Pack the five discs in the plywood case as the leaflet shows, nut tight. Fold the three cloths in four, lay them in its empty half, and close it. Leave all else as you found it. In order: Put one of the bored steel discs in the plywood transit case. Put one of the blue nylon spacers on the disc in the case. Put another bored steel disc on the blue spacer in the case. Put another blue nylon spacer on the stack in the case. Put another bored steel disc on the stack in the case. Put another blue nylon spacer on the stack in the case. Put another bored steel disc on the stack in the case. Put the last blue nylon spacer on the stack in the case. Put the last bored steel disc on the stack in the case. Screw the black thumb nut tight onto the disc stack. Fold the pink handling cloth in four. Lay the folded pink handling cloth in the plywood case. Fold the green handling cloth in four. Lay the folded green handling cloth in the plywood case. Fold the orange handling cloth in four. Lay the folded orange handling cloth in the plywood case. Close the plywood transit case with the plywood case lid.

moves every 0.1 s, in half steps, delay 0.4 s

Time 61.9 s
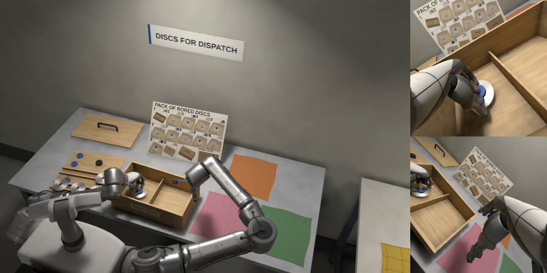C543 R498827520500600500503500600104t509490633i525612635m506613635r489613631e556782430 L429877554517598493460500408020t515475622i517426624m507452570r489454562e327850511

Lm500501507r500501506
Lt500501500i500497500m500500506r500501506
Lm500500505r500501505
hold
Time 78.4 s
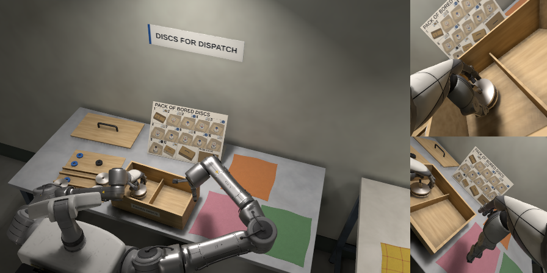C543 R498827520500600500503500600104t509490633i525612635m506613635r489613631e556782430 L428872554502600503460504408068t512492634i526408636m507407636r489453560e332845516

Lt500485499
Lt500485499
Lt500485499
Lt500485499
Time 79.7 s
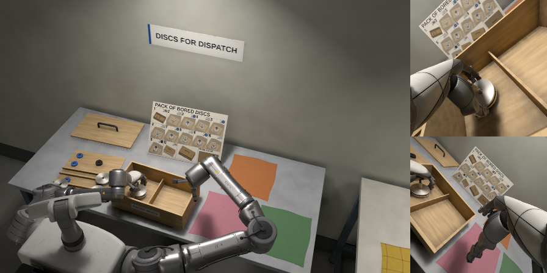C543 R498827520500600500503500600104t509490633i525612635m506613635r489613631e556782430 L428873554502600503460504408071t511494634i526407636m507406636r489453560e331845516

Lt499507500i500494500m500493500r500502505
Lt499505500i500495500
Lt500501500r500501506
Lr500501506
Lr500501505
Lr500501504
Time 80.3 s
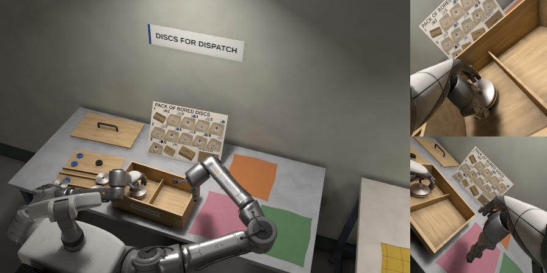C543 R498827520500600500503500600104t509490633i525612635m506613635r489613631e556782430 L428873554502600503460504408083t510499634i526401636m507400636r489454563e331845516

Lr500501502
L498490499
L498476499
L499456497
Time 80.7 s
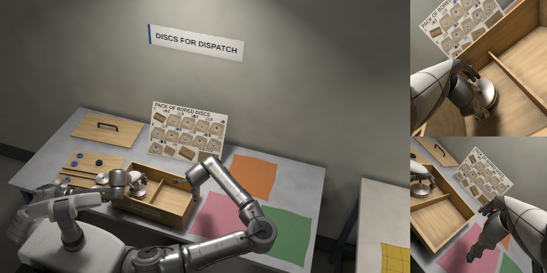C543 R498827520500600500503500600104t509490633i525612635m506613635r489613631e556782430 L428873554502600503460504408084t510499634i526400636m507399636r489456570e331845516

L499434497
L498420499
L498418499
L498426499e515460527
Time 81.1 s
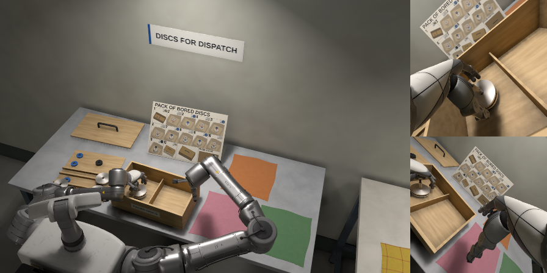C543 R498827520500600500503500600104t509490633i525612635m506613635r489613631e556782430 L428870554502600503460504408084t510499634i526400636m507399636r489457571e332843518

L499444497
L498466499
L498484499
hold
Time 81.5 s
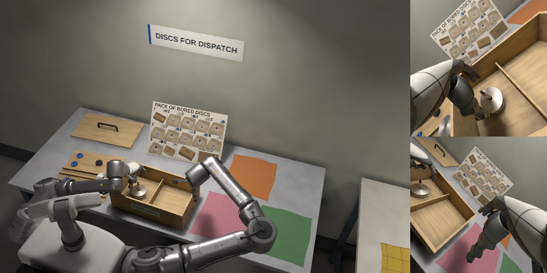C543 R498827520500600500503500600104t509490633i525612635m506613635r489613631e556782430 L428854554502600503460504409084t510499634i526400636m507399636r489457571e334836523

hold
hold
Li499499500m499501499
Lt499503500i497496500m498517496
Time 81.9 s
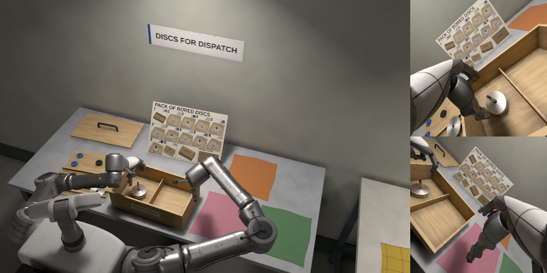C543 R498827520500600500503500600104t509490633i525612635m506613635r489613631e556782430 L428848554502600503460504408084t510499634i526400636m507399636r489457571e335833525

Lt499507500i494492500m498539481
Lt499509500i493491499m499546461
Lt499508499i494494498m501534456
Lm501514470
hold
Li499499500m501501493
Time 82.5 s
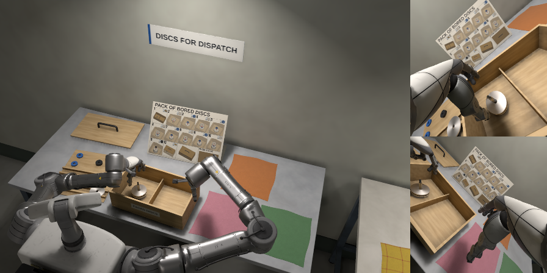C543 R498827520500600500503500600104t509490633i525612635m506613635r489613631e556782430 L428848554502600503460504408077t510504634i521392636m505430623r489457571e335833525

hold
Lm500500497
hold
hold
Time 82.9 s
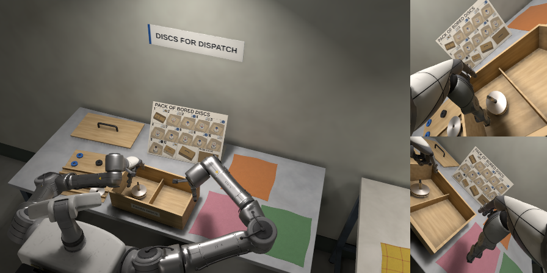C543 R498827520500600500503500600104t509490633i525612635m506613635r489613631e556782430 L428848554502600503460504408074t509510633i517388634m506453584r489457571e335833525

hold
L484498507500496500500t501496501i500506501
L468498519498492499500t501492501i500509501
L449496533497486498500t502490501i500511501
L433496545496482495500t502490500i500510500
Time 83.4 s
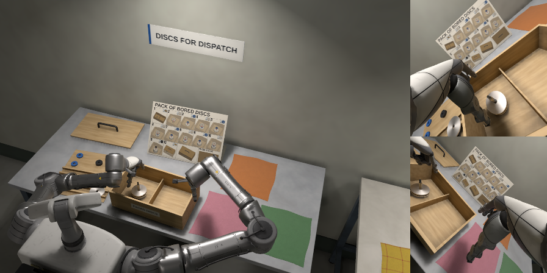C543 R498827520500600500503500600104t509490633i525612635m506613635r489613631e556782430 L428848554502600503460504409074t509510633i516388634m507453581r489457571e335833525

L422494552496478495500t502490500i500510498
L418496554496478495500t502490496i500510494e443488486
L418498554498478496500t502490493i500510491e445486487
L418500554498478496500t503490490i500506494
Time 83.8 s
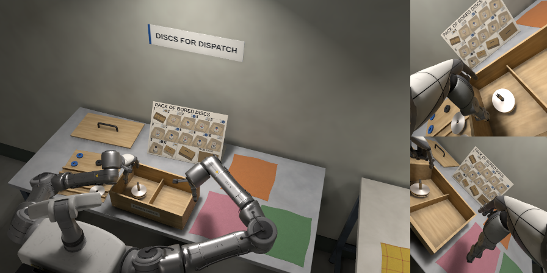C543 R498827520500600500503500600104t509490633i525612635m506613635r489613631e556782430 L419848561503600501469502405056t510499634i516401635m507453581r489457571e328833523

L420506555498478496500t501496495i500504495
L422510556500478496500t501496496i500503497
L423514557502476497500t500498500i500501500
L423516557502476497500t500496501i500504500m500500498r500500499
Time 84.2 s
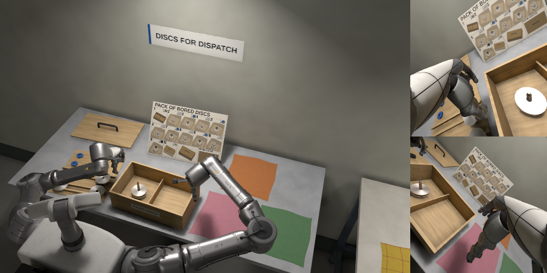C543 R498827520500600500503500600104t509490633i525612635m506613635r489613631e556782430 L402848572507600499484500401035t513485627i516414627m507453581r489457571e316831519

L423518557502478497500t500500499i500501499m500500499r500499500
L424518556503478499500t499501501i500500499r500499500e475494488
L424518556503478499500t500496500i501503499m500500499r500500499
L423518557502478497500t500500499i500499500m500500501r500501500
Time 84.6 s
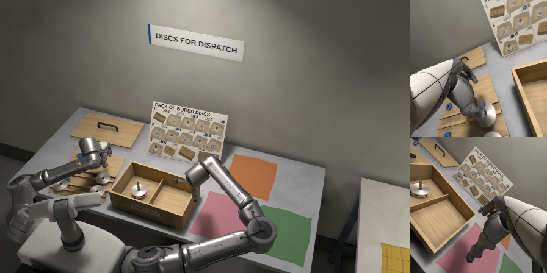C543 R498827520500600500503500600104t509490633i525612635m506613635r489613631e556782430 L385851585510600500501500400030t514482625i516417625m507453580r489457571e308831515

L424518556502478497500t500497499i500503499m501500500r500501499
L424518556502476497500t500501498i499498500m500500501r500500501
L424518556502476497500t500501498
L424518556504478498500i500498500
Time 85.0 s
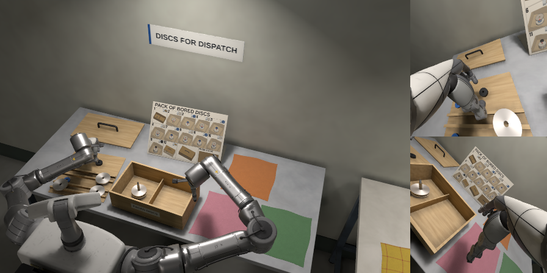C543 R498827520500600500503500600104t509490633i525612635m506613635r489613631e556782430 L369855597512599502517500401027t514480625i517420624m507453579r489456571e303829513

L424518556504478498500e503494506
L427520555504478498500
L438528548504480498500
L451542537501484498500
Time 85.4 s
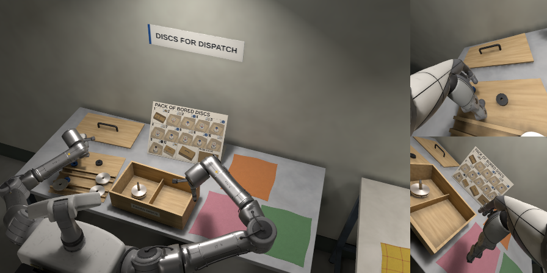C543 R498827520500600500503500600104t509490633i525612635m506613635r489613631e556782430 L353859609514599504533500406029t515481622i516418624m507453580r489456571e302829512

L472560521502490501500
L489570507502496501500
L498564499
L502546497
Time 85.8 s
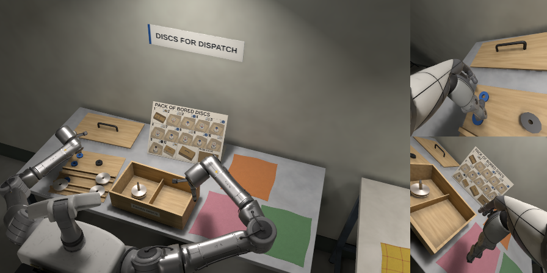C543 R498827520500600500503500600104t509490633i525612635m506613635r489613631e556782430 L339866620516599507546499411029t515481622i517418624m507453580r489456571e304829513

L504522498
hold
hold
hold
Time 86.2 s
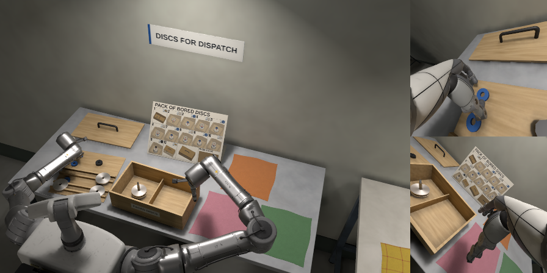C543 R498827520500600500503500600104t509490633i525612635m506613635r489613631e556782430 L337879621515599507547499412029t515481622i517418624m507453580r489456572e306835512

hold
hold
L502496497
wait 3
L500500500
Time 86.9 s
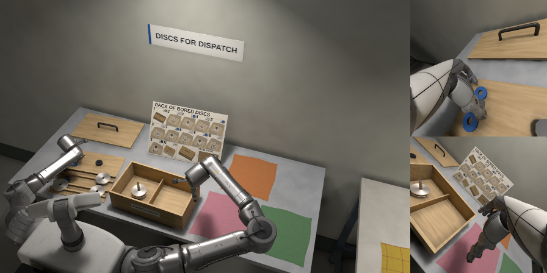C543 R498827520500600500503500600104t509490633i525612635m506613635r489613631e556782430 L337880621515599508548500412029t515481622i517418624m507453580r489456572e307835512

L500502500
L500504500
L498506499503500499500
L498508499
L499508497
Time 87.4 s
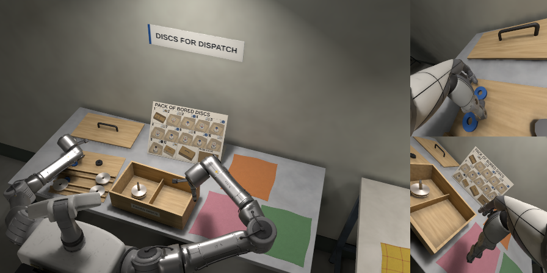C543 R498827520500600500503500600104t509490633i525612635m506613635r489613631e556782430 L338881621515599508547500412029t515481622i517418624m507453580r489456572e307836512

L499506497
L499504497
hold
hold
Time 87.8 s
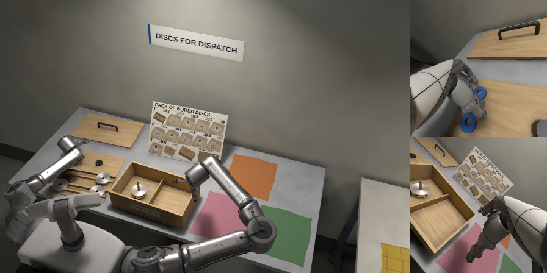C543 R498827520500600500503500600104t509490633i525612635m506613635r489613631e556782430 L337882621515598509547500412029t515481622i517418624m507453580r489456572e307837511

Lt500497500i500504500
Lt501495500i501505500
L501500498
Lt501496500i501505500
Lt500497500i500505500
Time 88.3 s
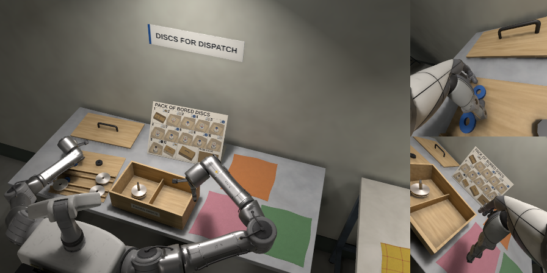C543 R498827520500600500503500600104t509490633i525612635m506613635r489613631e556782430 L337883621515598509547501412029t515481622i517418623m507453580r489456572e307837511

Lt500497500i500505500
Lt500496500i500505500
Lt500499500i500501500
Lt500497500i501503499m500500498r500500498
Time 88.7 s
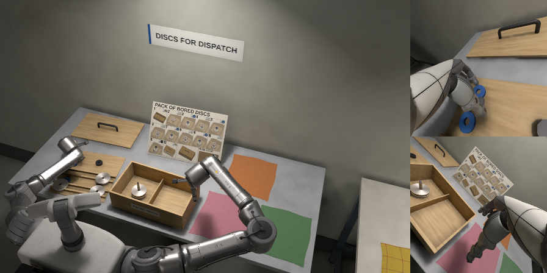C543 R498827520500600500503500600104t509490633i525612635m506613635r489613631e556782430 L337883621515598509547501412020t515475622i518425623m507453580r489456572e307837511

Lt500496499i501504498m500500496r500500497
L499498497t500495499i501505498r500500497
Lt500495499i500505499m500500497r500500497
Lt500495499m500500497r500500497
Lt500496499m500500497r500500497
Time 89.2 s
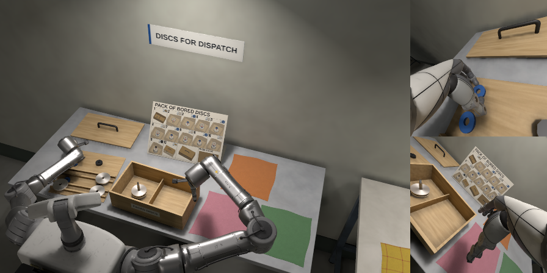C543 R498827520500600500503500600104t509490633i525612635m506613635r489613631e556782430 L337883621515598509547501412018t516474622i518427623m507453579r489456570e307837511

L501500498m500500497r500500497
Lm500500497r500499497
hold
Lt500495500m500499498r500499498
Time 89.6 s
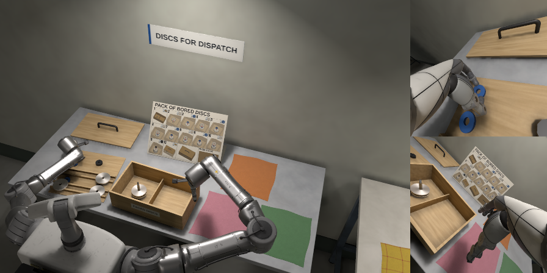C543 R498827520500600500503500600104t509490633i525612635m506613635r489613631e556782430 L337883621515598509547500412017t516474622i518427623m507453574r489456566e307837511

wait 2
L499496497
L498492499
L498486499
L501482498
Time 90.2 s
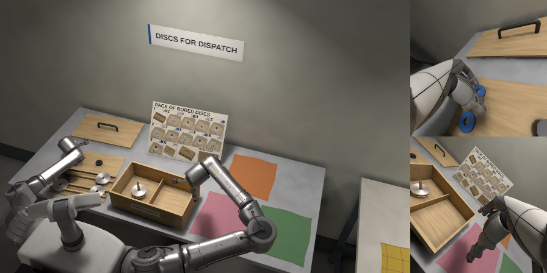C543 R498827520500600500503500600104t509490633i525612635m506613635r489613631e556782430 L337883621515598509547501412018t516474622i518427623m507452570r489455562e307837511

L501480498
L501478498
L499470497
L502464497
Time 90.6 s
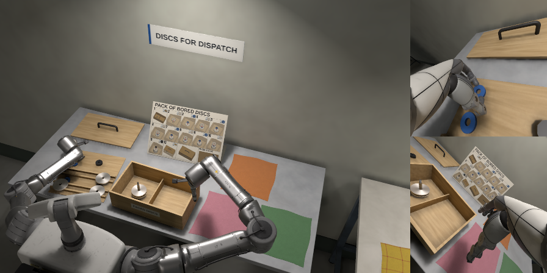C543 R498827520500600500503500600104t509490633i525612635m506613635r489613631e556782430 L337881622515598509548500412018t516474622i518427623m507452570r489455562e307836511

L510456490500506500500
L523454481500512500500
L538458469498520499500
L551468460498526499500
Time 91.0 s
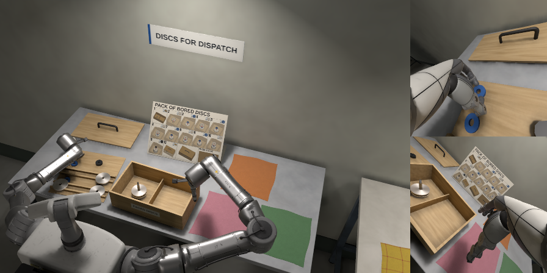C543 R498827520500600500503500600104t509490633i525612635m506613635r489613631e556782430 L337876621515598509548501412018t516474622i518427623m507452570r489455562e306834512

L555472456500530500500e484490496
L556474454500530500500
L558472455498530499500
L558472455498530499500
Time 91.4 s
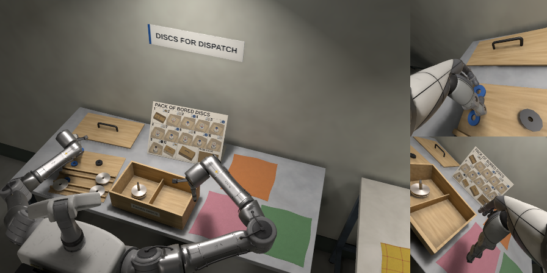C543 R498827520500600500503500600104t509490633i525612635m506613635r489613631e556782430 L345868616516598507535500406018t516474622i518427623m507452570r489455562e302832511

L557472457498530499500
L556472454498530499500
L556472454498530499500
L558472455498530499500
